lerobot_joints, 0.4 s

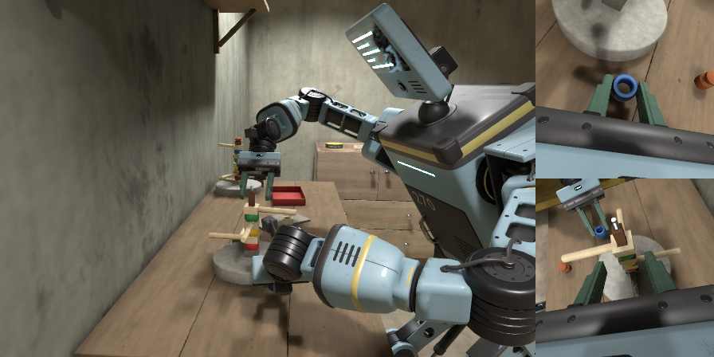R joints -28 138 60 105 135 -30 145, 563 -77 956, 24 73 -64, 95 -31 0, 53. L joints 102 46 -75 92 -63 61 -61, 548 120 818, -5 -76 -65, -100 6 1, 34. Torso joints 309. Base. Camera 705 884 1225, -17 -96 -23, -98 18 0
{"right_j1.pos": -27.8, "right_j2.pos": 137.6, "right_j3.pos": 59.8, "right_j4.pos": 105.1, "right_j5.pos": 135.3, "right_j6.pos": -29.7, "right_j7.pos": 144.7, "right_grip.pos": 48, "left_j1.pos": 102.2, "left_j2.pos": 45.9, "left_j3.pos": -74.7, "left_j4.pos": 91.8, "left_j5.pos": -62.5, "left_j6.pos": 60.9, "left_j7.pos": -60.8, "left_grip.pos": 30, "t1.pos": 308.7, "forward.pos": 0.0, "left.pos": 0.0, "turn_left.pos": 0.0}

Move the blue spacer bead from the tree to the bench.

{"right_j1.pos": -29.9, "right_j2.pos": 142.4, "right_j3.pos": 59.9, "right_j4.pos": 102.3, "right_j5.pos": 135.4, "right_j6.pos": -27.5, "right_j7.pos": 145.3, "right_grip.pos": 41, "left_j1.pos": 100.2, "left_j2.pos": 45.4, "left_j3.pos": -74.9, "left_j4.pos": 90.8, "left_j5.pos": -63.1, "left_j6.pos": 59.8, "left_j7.pos": -62.6, "left_grip.pos": 24, "t1.pos": 308.7, "forward.pos": 0.1, "left.pos": 0.1, "turn_left.pos": 0.0}
